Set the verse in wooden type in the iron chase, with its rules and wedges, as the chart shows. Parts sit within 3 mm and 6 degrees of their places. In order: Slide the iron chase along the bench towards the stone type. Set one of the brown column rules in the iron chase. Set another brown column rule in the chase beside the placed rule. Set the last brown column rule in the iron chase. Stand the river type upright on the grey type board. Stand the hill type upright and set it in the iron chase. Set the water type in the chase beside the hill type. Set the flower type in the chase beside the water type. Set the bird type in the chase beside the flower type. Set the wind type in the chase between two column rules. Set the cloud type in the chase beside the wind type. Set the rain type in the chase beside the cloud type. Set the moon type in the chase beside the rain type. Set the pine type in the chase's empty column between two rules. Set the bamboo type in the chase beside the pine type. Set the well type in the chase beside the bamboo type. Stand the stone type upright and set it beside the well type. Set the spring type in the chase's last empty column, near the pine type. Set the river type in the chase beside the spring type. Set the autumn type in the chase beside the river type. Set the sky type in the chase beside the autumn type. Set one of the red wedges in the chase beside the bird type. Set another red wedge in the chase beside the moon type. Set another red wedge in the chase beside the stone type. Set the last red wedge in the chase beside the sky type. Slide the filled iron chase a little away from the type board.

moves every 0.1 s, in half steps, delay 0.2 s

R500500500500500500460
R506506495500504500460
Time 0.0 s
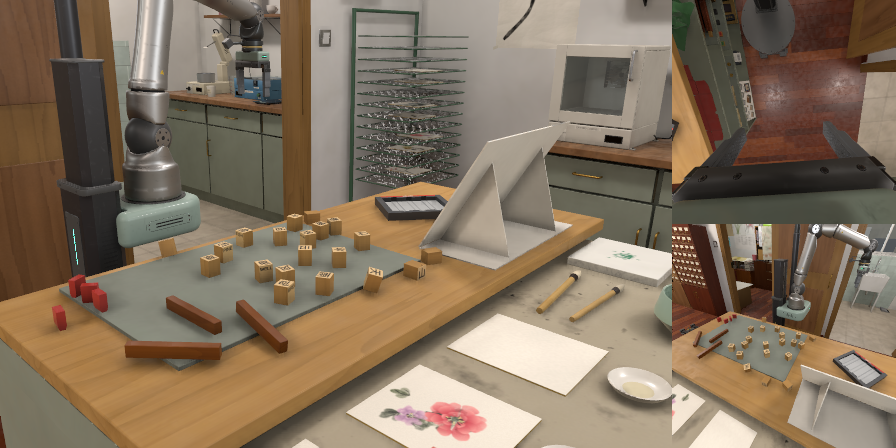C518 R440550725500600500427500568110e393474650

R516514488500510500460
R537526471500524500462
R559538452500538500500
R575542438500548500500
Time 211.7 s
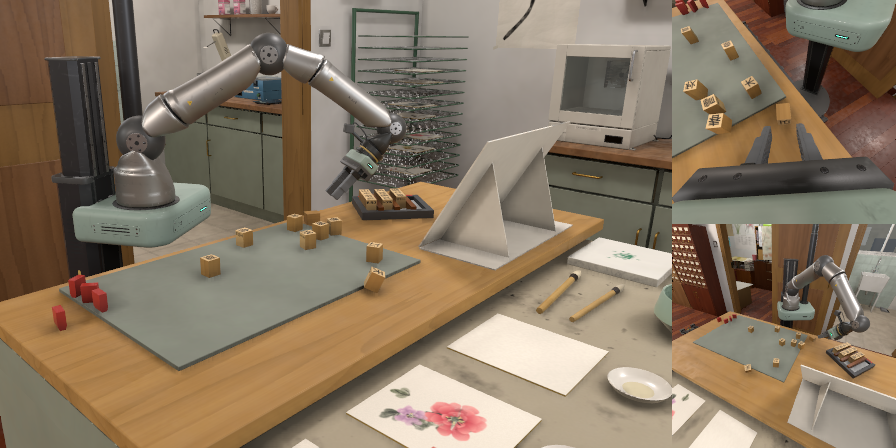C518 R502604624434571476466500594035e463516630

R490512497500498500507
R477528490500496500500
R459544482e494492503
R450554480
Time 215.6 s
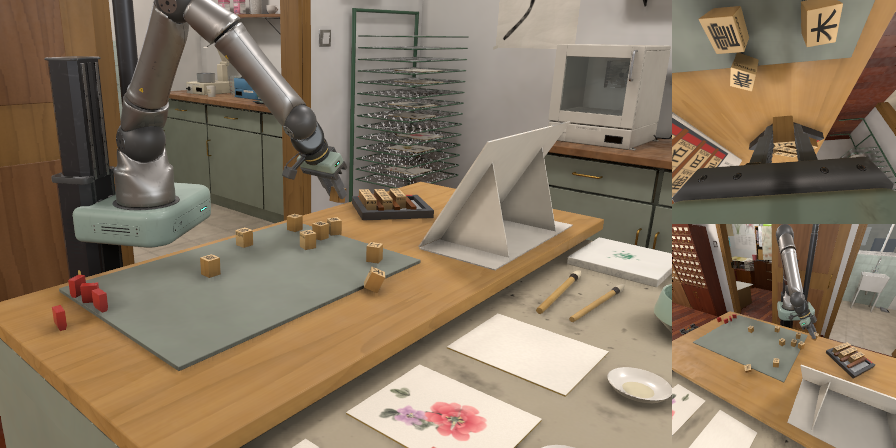C518 R507600611540580544426500567027e420486588

R504542500509496493500
R502556502
R500560500
R500550500
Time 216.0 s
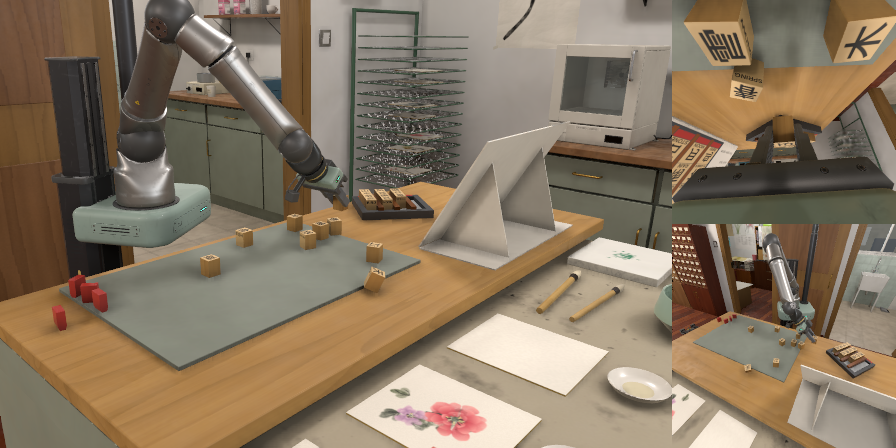C518 R508606610545571555422500563027e420497569

R500534500
R500520500
hold
R500502500
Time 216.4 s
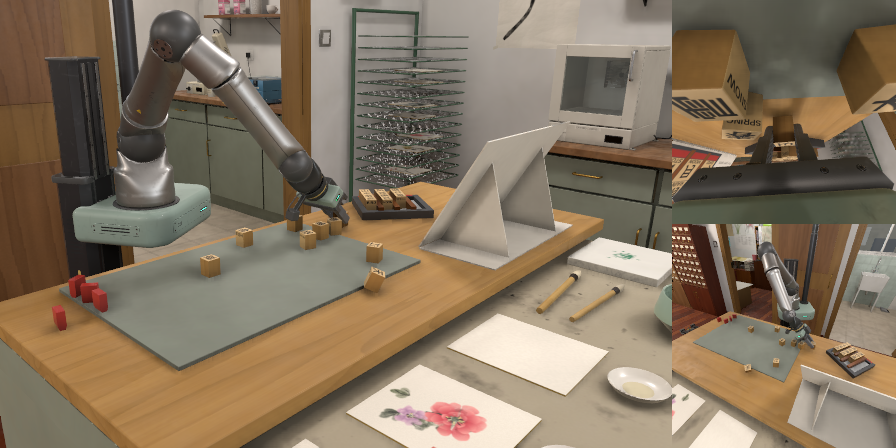C518 R508616610545571555422500563027e424506562

hold
hold
R500500500500500500510
hold
hold
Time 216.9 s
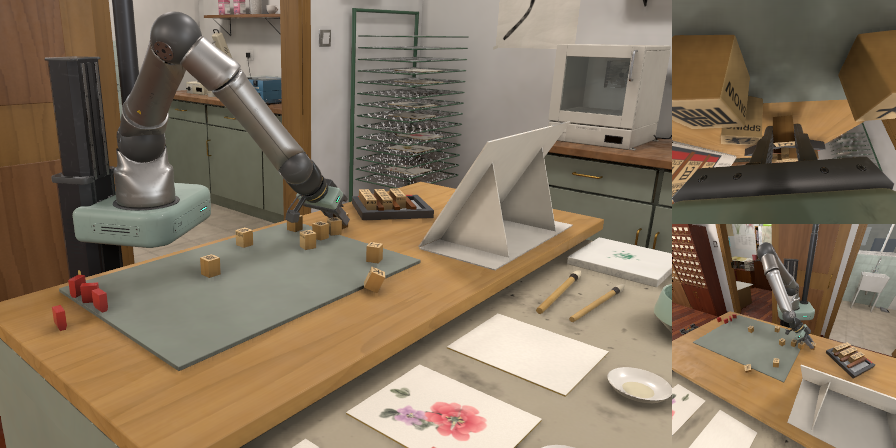C518 R508616610545571555422500563029e425507561

hold
R498484500
R498464500
R500442500
R502432500500502502500
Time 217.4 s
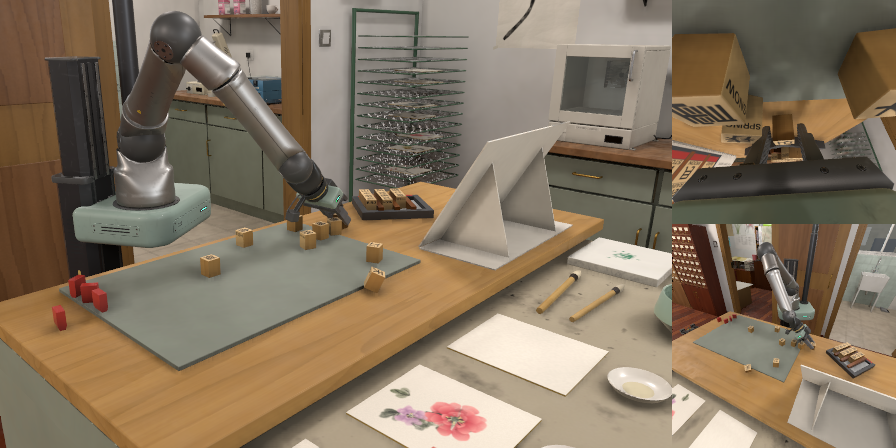C518 R508615610545571555422500563037e424505562

R502446500496512504500
R502468498491522507500
R504488496489534513500
R504502496486546517500
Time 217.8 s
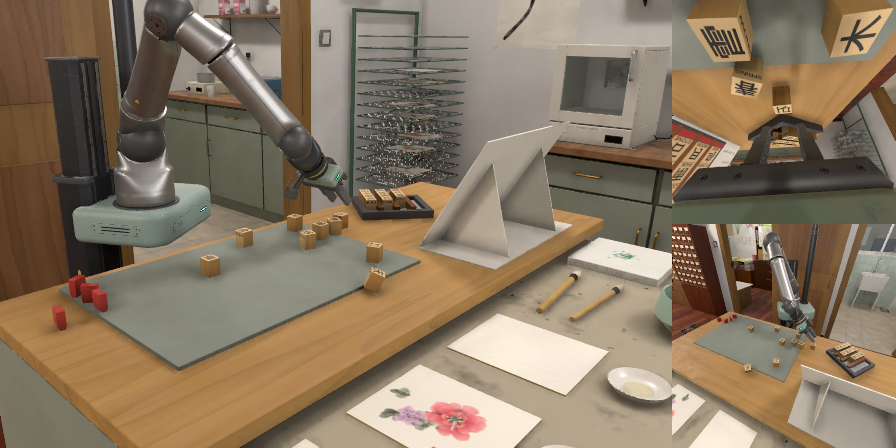C518 R508602610546572552425500566037e419494572

R504506496486548519500
R503504494488544519500
R502502496490542519500e515476600
R500502498492542519500e516484594
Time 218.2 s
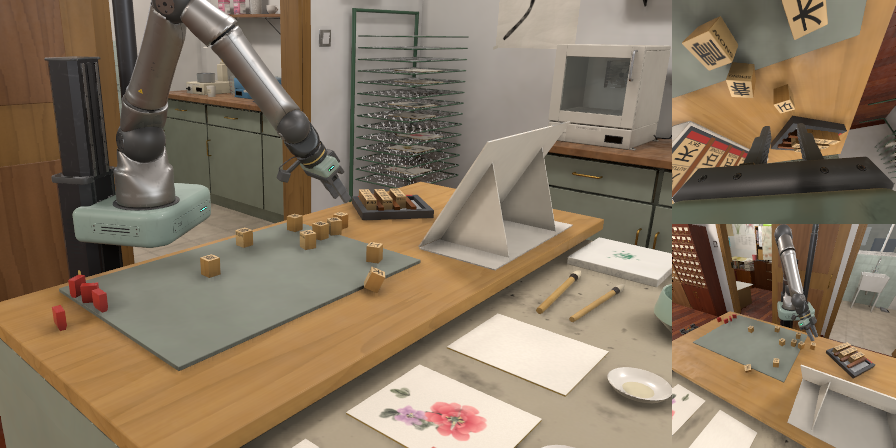C518 R509601609549582530449499586037e420486589

R500502498492540519500e515492588
R500502498494542522500e517498582
R498502500498550526500e522504574
R496502500500556528500
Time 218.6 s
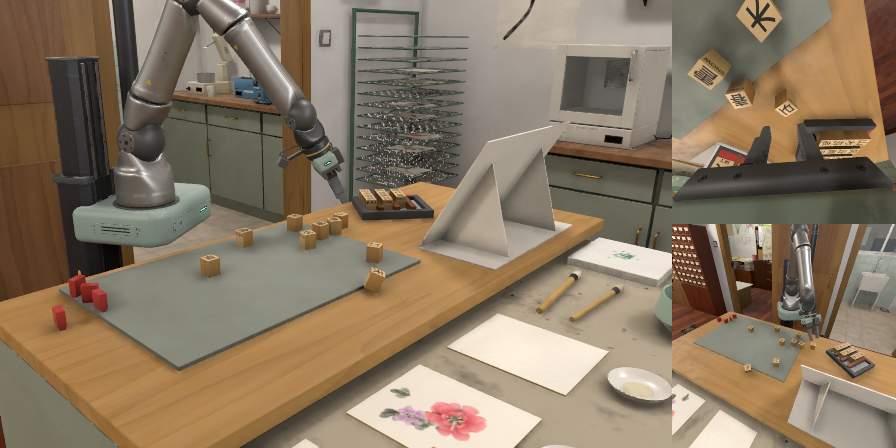C518 R509602608543590510478500598037e423482609

R496504500502556528500
R496502502504556528500
R496502504508558527500
R497502506510554525500
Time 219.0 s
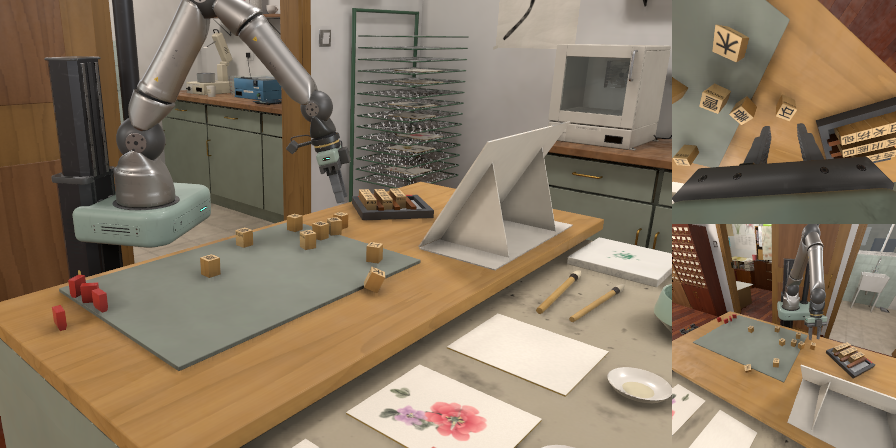C518 R509602608524597496518499598037e429484624

R497506506510546521500
R499510506509534515500
R500516504505518506500
R500516500502508502500
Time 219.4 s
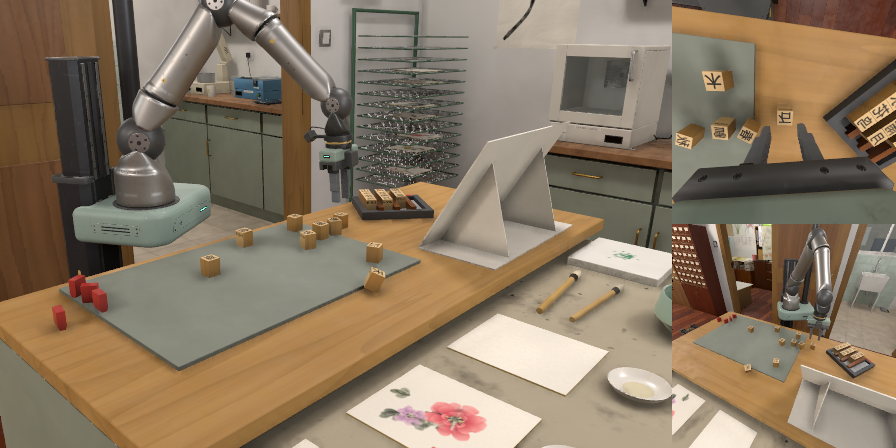C518 R508603609504600497555500583037e436489629

R500508500
R500502500
R500502500
hold
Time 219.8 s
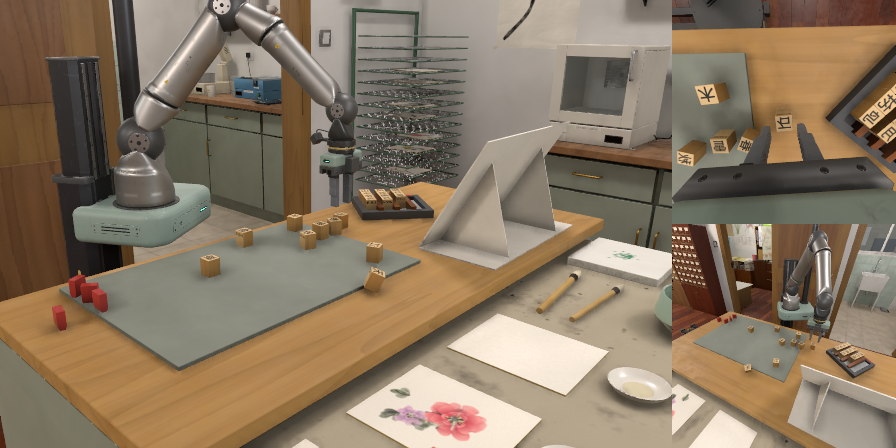C518 R508605610500600500563500578037e439491629

hold
hold
R500518500500500500505
R500534502
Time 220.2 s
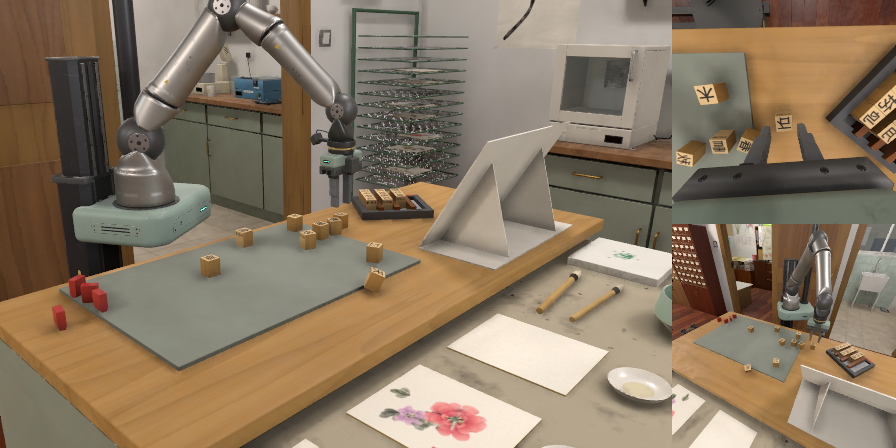C518 R508606610500600500563500578037e439491629

R500540502
R500536500
R500524500
R500508500
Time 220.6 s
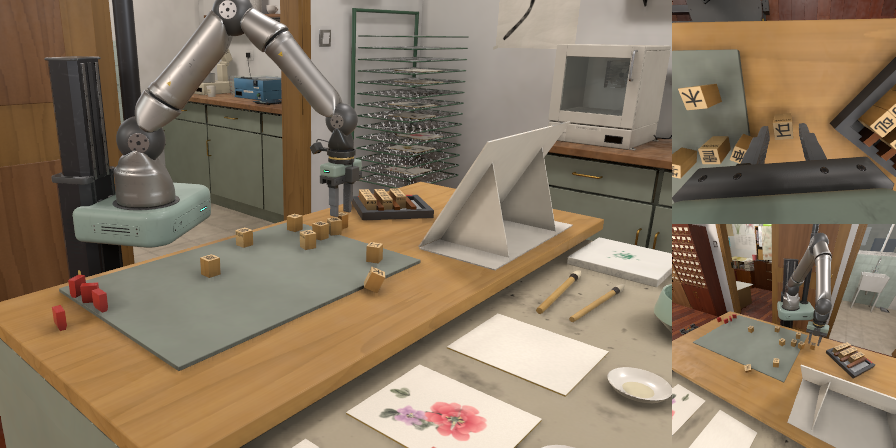C518 R508613610500600500563500578042e442493629

hold
hold
R500500500500502500460
R500500500500502500460
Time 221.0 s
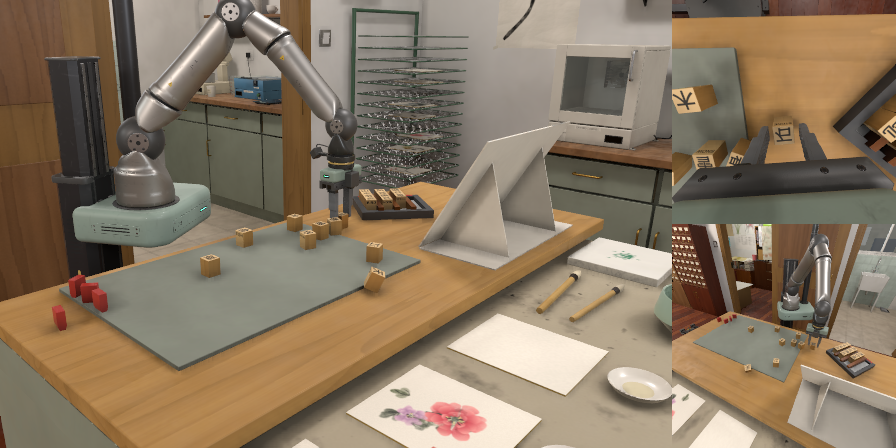C518 R508615610500600500563500578042e444494629

R500500500500500502469
hold
hold
hold
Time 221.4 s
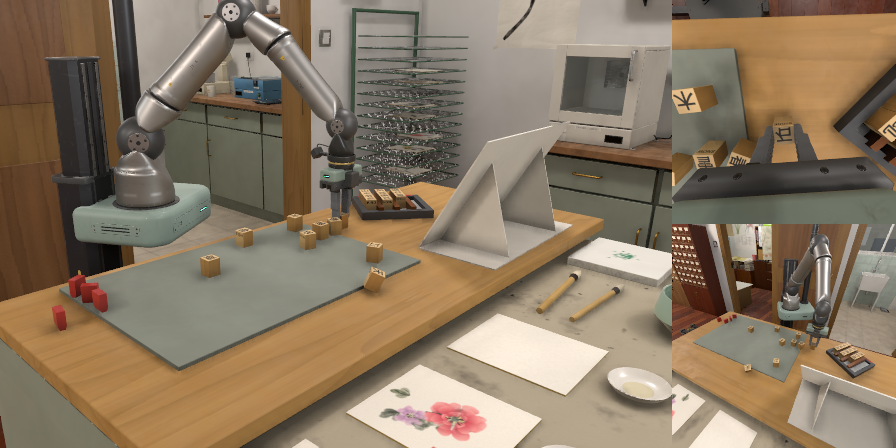C518 R508615610500600500563501577027e444495629

R500482500
R500460500
R500436500
R502424500500498500500
R506436505500488500500
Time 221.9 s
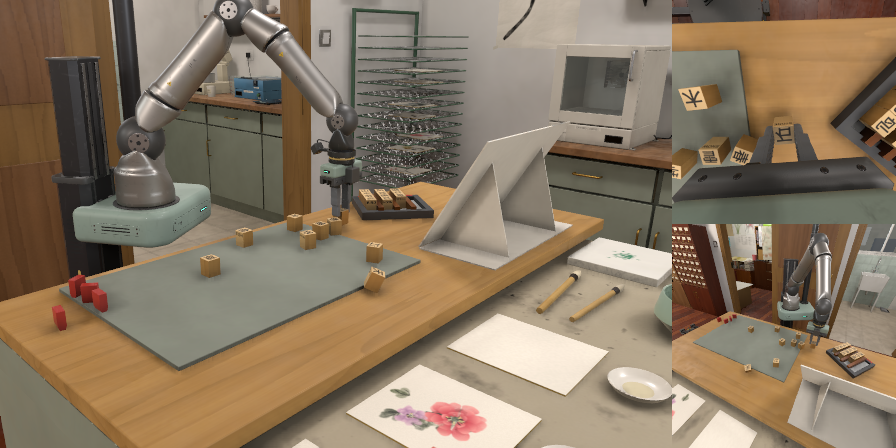C518 R508610610500600500563500577027e442493629

R513458509500476500500
R525480516498460502500
R532494523498446502500
R538502527496436502500
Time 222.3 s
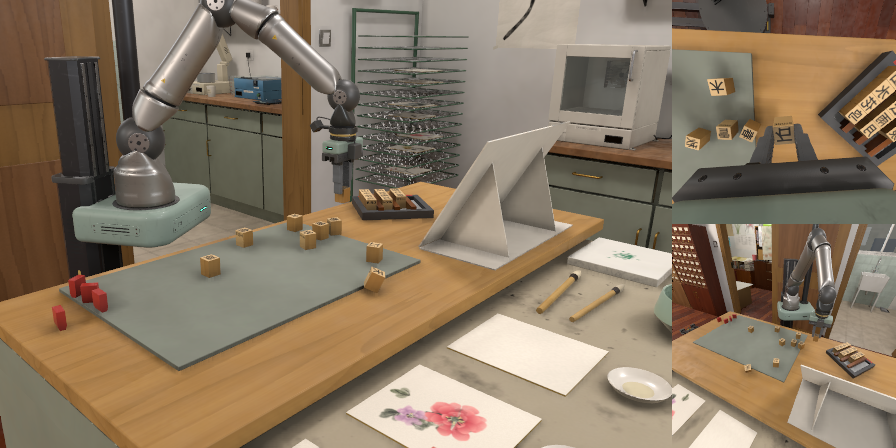C518 R509597611500600500556500583027e436488629

R540502528496432500500
R542500530496432500500
R542500528496432500500
R542500528496430500500
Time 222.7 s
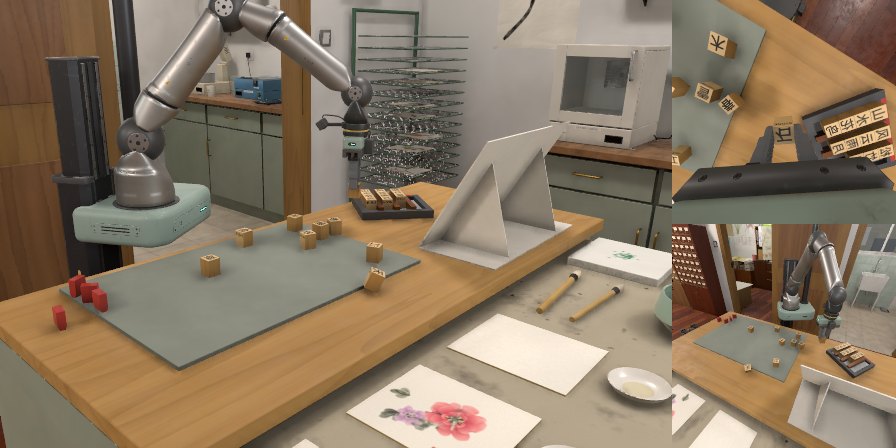C518 R518596617500600497511503599027e440491628

R542500528496430498500
R542500528496430498500
R542500530496430498500
R544500530496432496500
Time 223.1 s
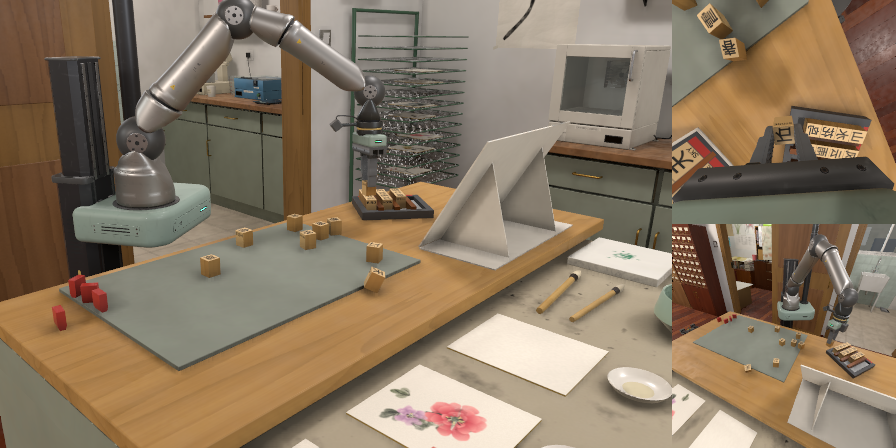C518 R527596623502600494459506591027e445495628

R542500530498432496500
R542500530498430496500
R542500530498430496500
R541498532498430496500
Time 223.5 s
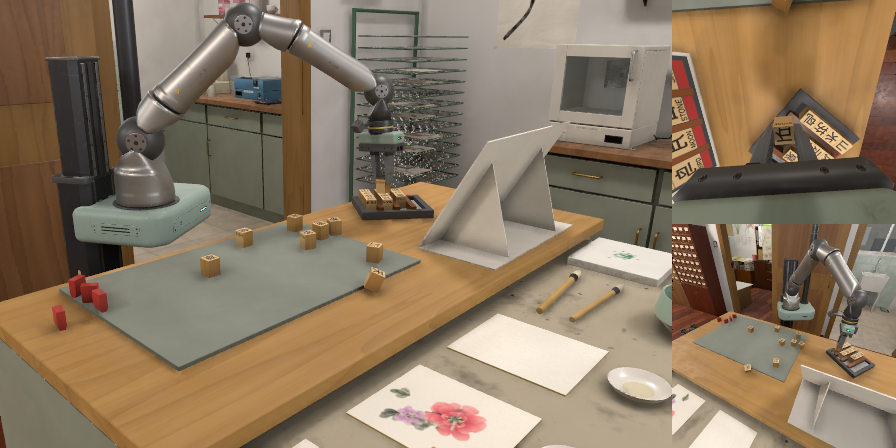C518 R537596629508600494418510557027e450500626

R540500530498434496500
R534502525500446496500
R525504518500460496500
R513520511500476498500
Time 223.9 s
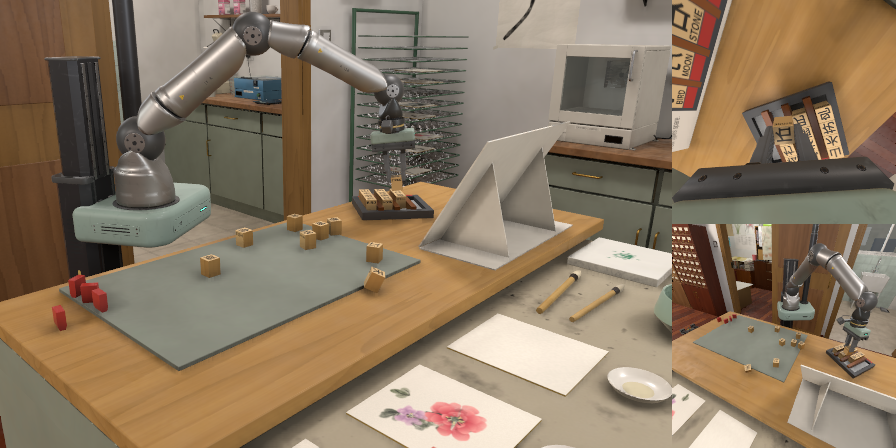C518 R546596636512599498401513507027e455505623

R506536505
R502538500500498500500
R500528500
R500514500
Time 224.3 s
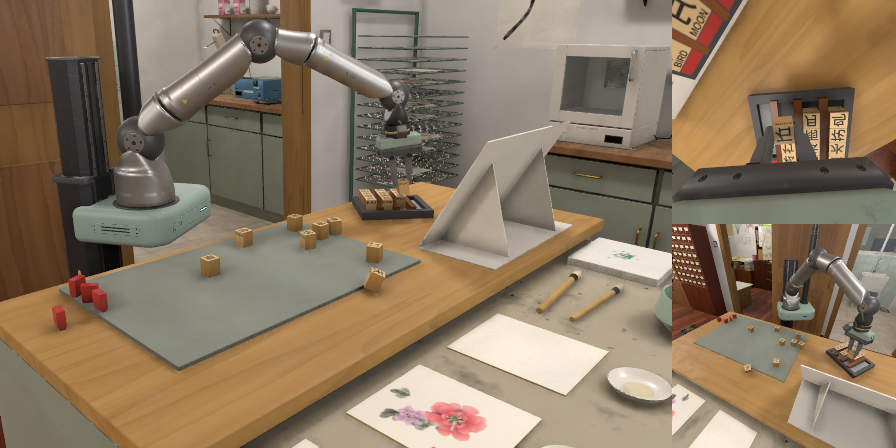C518 R549601639514599501402514487027e459509622

R500506500
R500502500
hold
hold
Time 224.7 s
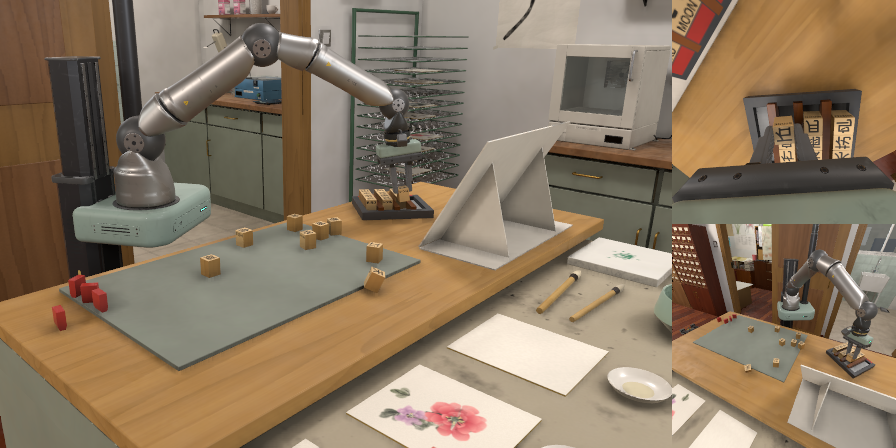C518 R550604639514599501402514486027e460511622

hold
R500502498
R500502496
R500504498
R500508500
R498510502500500502500
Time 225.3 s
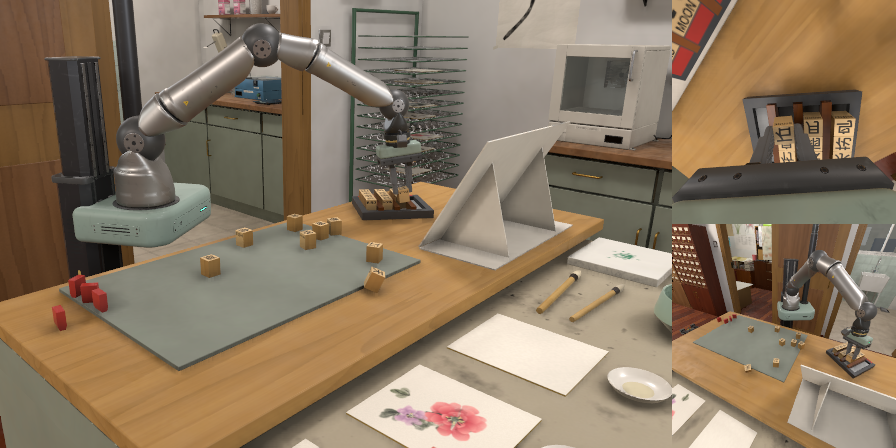C518 R550605638514599501402514486027e460511622

R498506502500500504500
R498502502499500508500
R500504500499500514500
R504506500498500520500
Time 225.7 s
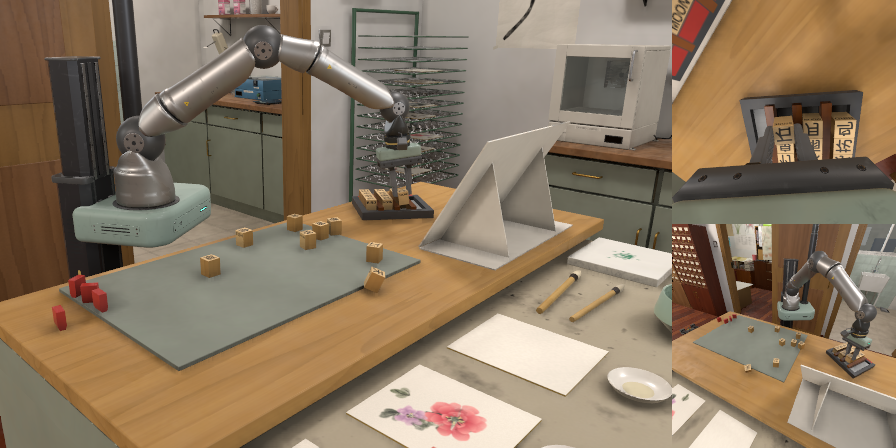C518 R549607638512599501402512486027e461512622

R504508502497500516500
R502510504
R500510504
R500510502
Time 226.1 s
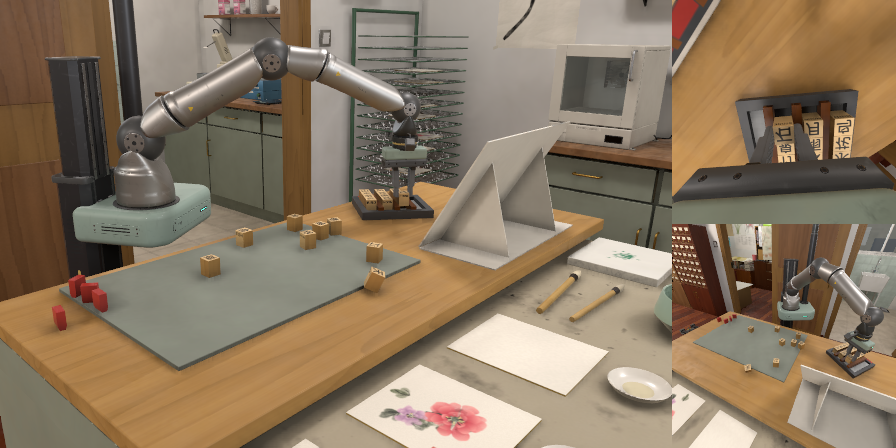C518 R550608639501600500401500486027e465519623

R500510502
R500510502
R500512500
hold
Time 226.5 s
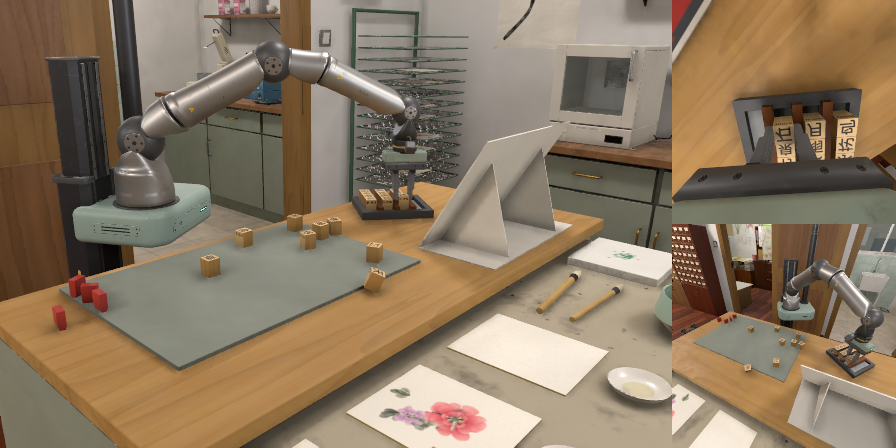C518 R550610639500600499401500486027e466520624

hold
hold
R500500500500500500510
R500500500500500502508
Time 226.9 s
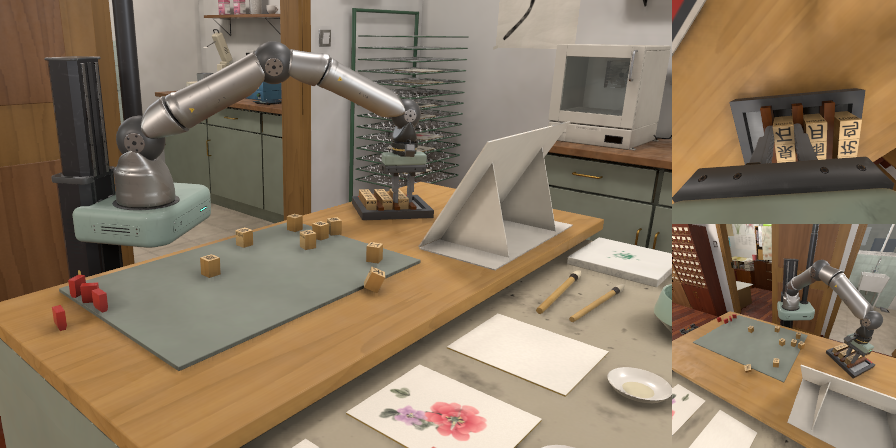C518 R550612639500600499401500486027e466521624

hold
hold
hold
hold
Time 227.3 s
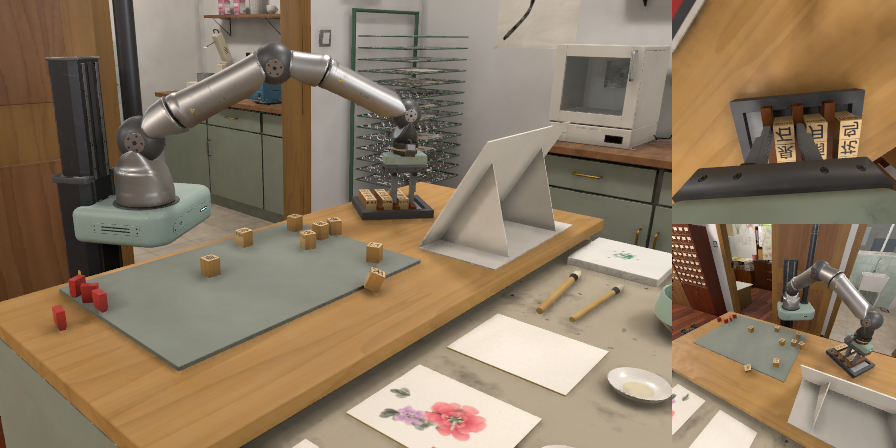C518 R550612639500600499401500486035e467521624

R500482500
R498462498500502500500
R489456489500510498500e482468500
R476464476500520500500e472458496
R456478454500536500500e463446485
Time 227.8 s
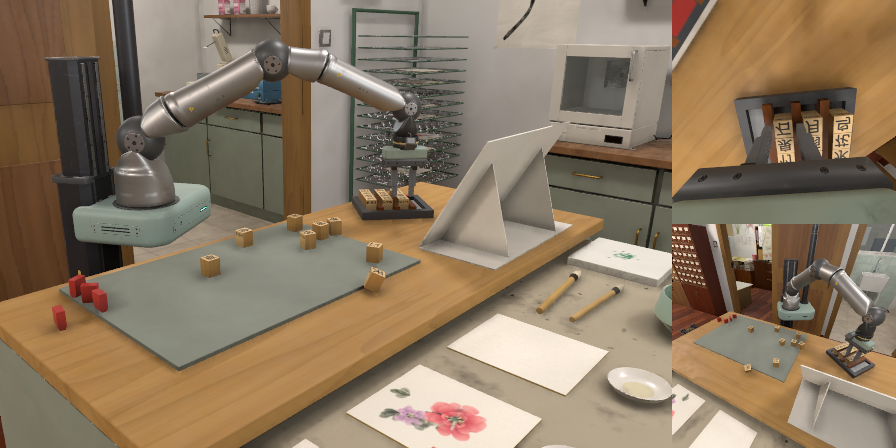C518 R549605638500600499401500490035e464517624

R440494433502552500500
R426498421502562500500
R421500417500566500500
R419500415500568500500
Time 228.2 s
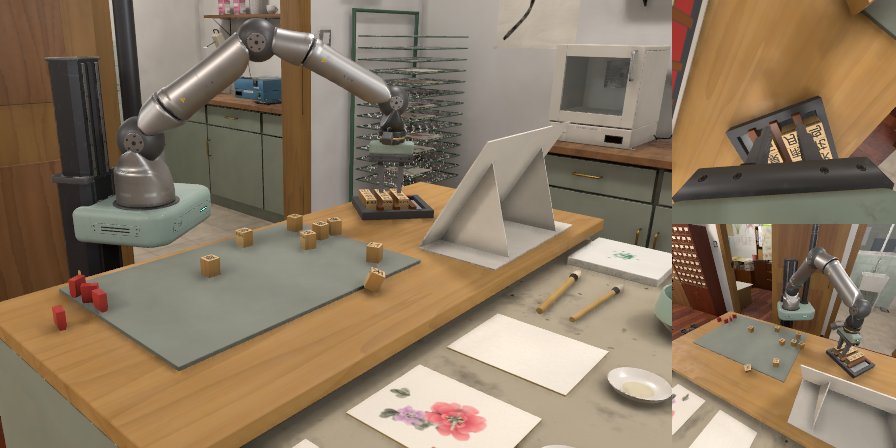C518 R538602627500600500402500520035e457508621

R419500413500568502500
R419500415500568502500
R423500417500566502500
R430498426500558500500
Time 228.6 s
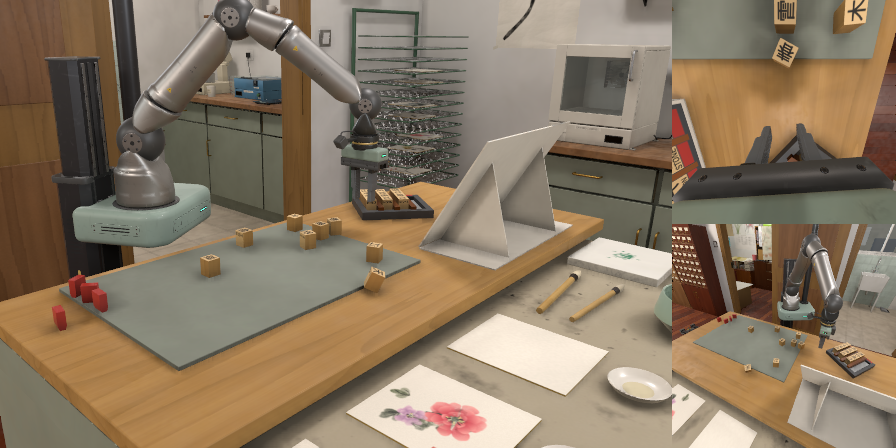C518 R520603608500600500425500567035e445495616

R443502439500548500500
R463508461500530502500
R483512483500514502500
R495510494500506500500
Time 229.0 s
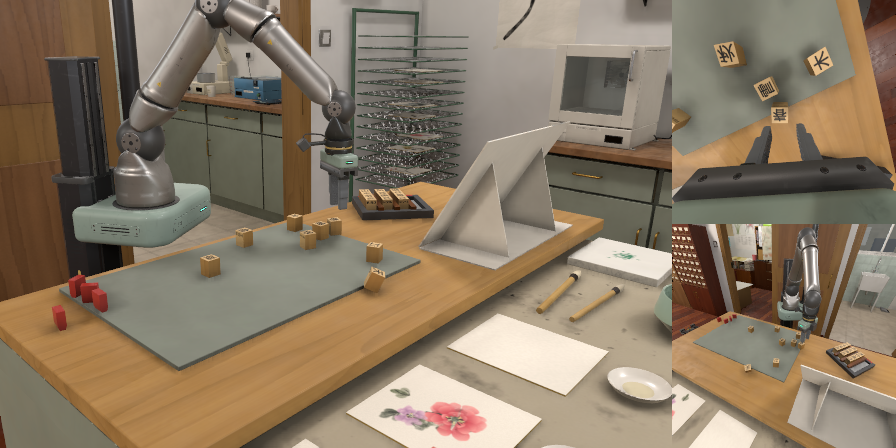C518 R505603594501600500459500591035e436489613

R498504498500502500500
hold
R500500500
hold
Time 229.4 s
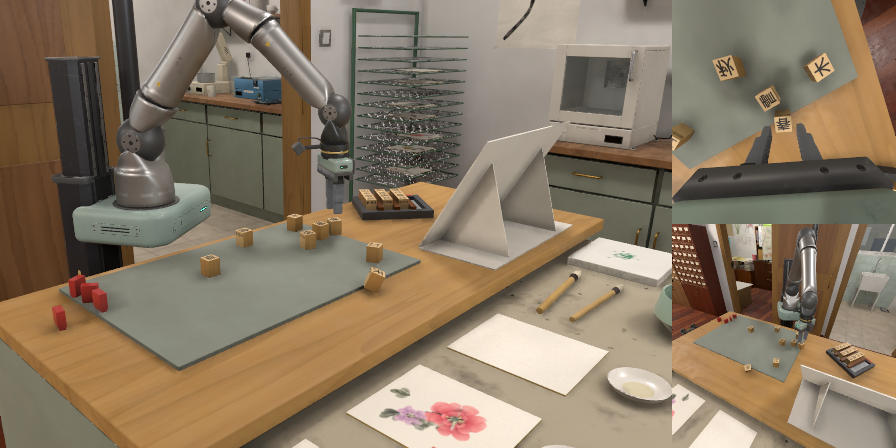C518 R504604592500600500463500593035e436489612

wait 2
R500516498500502500507
R500532498
R500536498
R500532500
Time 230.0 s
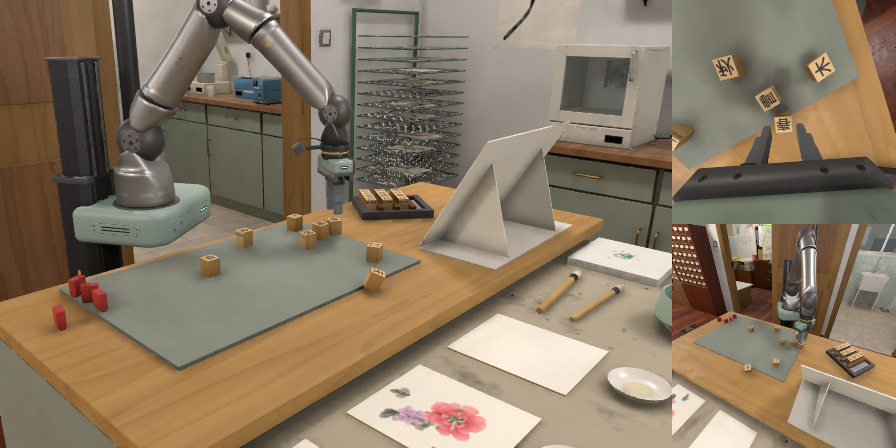C518 R504606592500600500464500593036e437489612

R500520500
hold
hold
hold
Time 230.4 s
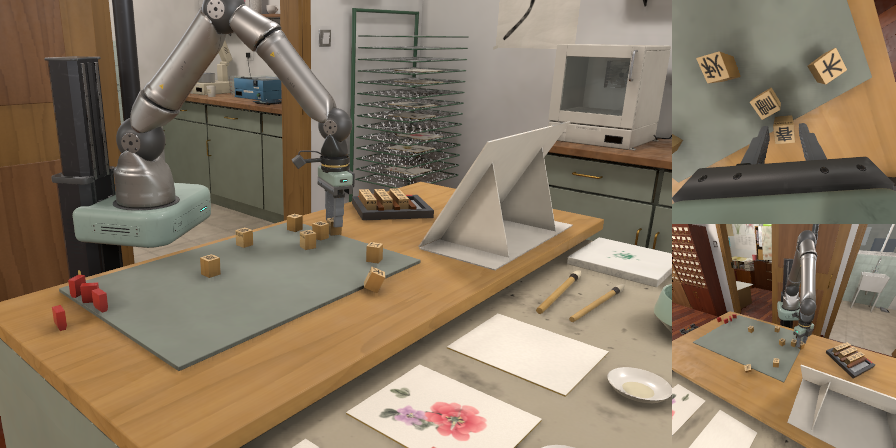C518 R504612592500600500464500593042e440492611

R500500500500500500460
R500500500500500500460
R500500500500500500460
R500500500500500500490
R500500500500500500490
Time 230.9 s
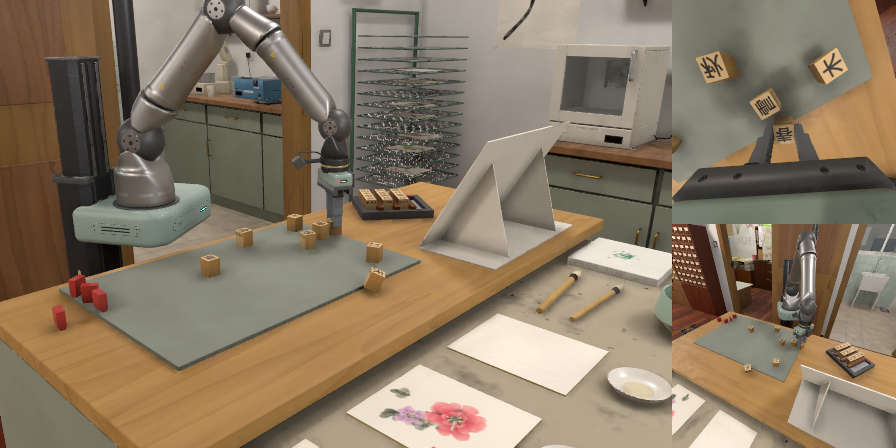C518 R504612592500600500464500593027e440492611

R500500500500500500490
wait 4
R500482500
R500462500
R500442502
R504432504500498500500
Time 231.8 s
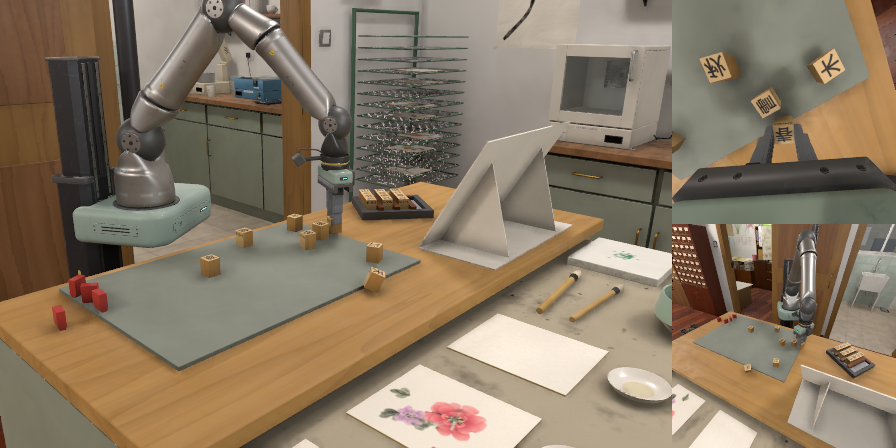C518 R504610592500600500464500593027e440491611

R513444517500490500500
R527468536500480500500
R545488558500468502500
R560498575500458500500e536522525
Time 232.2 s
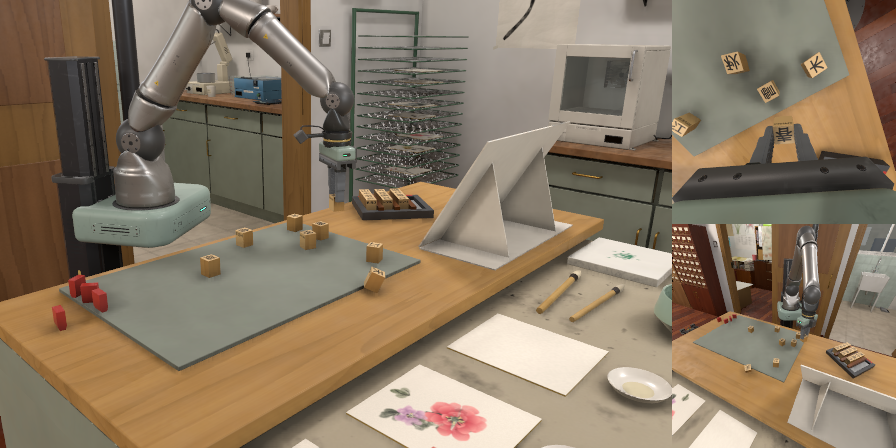C518 R506597595500600500459500591027e434487613

R567502586500454500500
R569500590500452500500
R570500590500450498500
R569500590500450498500
